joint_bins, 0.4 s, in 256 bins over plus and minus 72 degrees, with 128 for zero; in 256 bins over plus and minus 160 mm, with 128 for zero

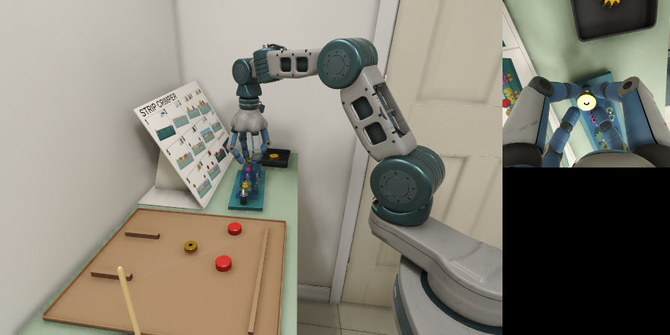R joints 49 -16 30 75 0 75 -155, 548 -366 866, 0 0 -100, -55 84 0, 34, tips 0 -26 157, 27 0 158, 0 27 157, -27 0 157. Torso joints 449. Base. Camera 377 440 1232, 18 -88 -44, -98 -20 0

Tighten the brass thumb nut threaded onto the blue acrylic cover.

129 126 128 128 129 128 116 53 128 128 128 128 128 128 128 128 128 128 128 128 128 128 128 128
